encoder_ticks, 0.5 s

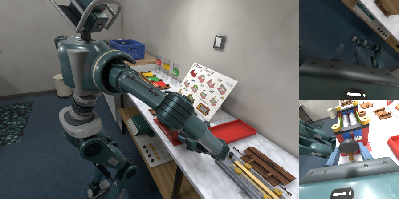R joints 83 93 -129 82 -9 73 -132, 298 -428 68, 23 88 -41, 97 -25 -1, 56. L joints 89 96 -88 139 -89 91 -130, 272 350 175, 1 0 -100, 13 -99 0, 34. Torso joints 402. Base. Camera -242 -773 597, 57 67 -48, 77 -63 4
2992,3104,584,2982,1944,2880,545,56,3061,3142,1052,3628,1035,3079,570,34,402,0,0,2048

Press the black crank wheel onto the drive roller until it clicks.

2992,3106,586,2987,1941,2877,549,70,3061,3141,1052,3628,1035,3079,570,34,402,0,0,2048
